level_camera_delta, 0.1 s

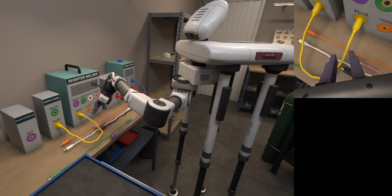R -285 427 801, -56 82 -8, -14 0 99, 25. Base. Camera 558, 1 39 92, 100 -3 0

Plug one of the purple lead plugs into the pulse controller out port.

R519517495500481500500
